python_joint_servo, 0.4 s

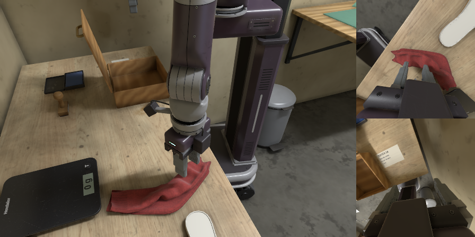R joints 2 5 31 122 0 21 -2, 329 -197 208, 0 0 -100, 0 -100 0, 94. L joints 67 39 34 91 1 15 66, 204 528 64, 0 0 -100, 72 69 0, 38. Torso joints 723. Base. Camera 256 887 519, -7 -75 -66, -99 11 -2
right.servo_j([0.034, 0.094, 0.547, 2.128, -0.004, 0.374, -0.030])
right.gripper.move(0.094)
left.servo_j([1.171, 0.688, 0.599, 1.590, 0.010, 0.262, 1.156])
left.gripper.move(0.038)
torso.move(0.723)
base.move(0.000, 0.000, 0.000)

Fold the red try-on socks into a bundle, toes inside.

right.servo_j([0.035, 0.094, 0.547, 2.128, -0.002, 0.374, -0.034])
left.servo_j([1.147, 0.772, 0.506, 1.446, 0.005, 0.425, 0.965])
